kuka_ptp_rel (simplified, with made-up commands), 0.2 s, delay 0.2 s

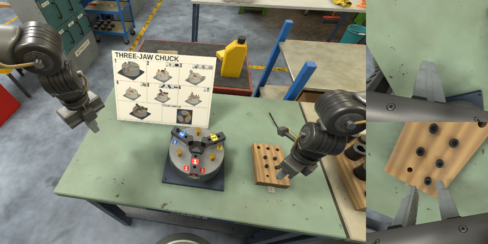R joints 98 52 -125 131 -65 -15 -52, 364 -338 77, 0 0 -100, 59 -80 0, 28. L joints 108 40 -116 114 -71 6 33, 480 291 172, 0 0 -100, 78 -62 0, 0. Torso joints 843. Base. Camera 126 0 652, 62 0 -78, -1 -100 0

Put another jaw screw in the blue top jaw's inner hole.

R: PTP_REL {A1 -1.73, A2 0.01, A3 -0.12, A4 -1.27, A5 0.95, A6 -1.16, A7 -1.37}
L: PTP_REL {A1 -0.01, A2 -0.05, A3 0.01, A4 -0.01, A5 -0.01, A6 0.01, A7 0.03}
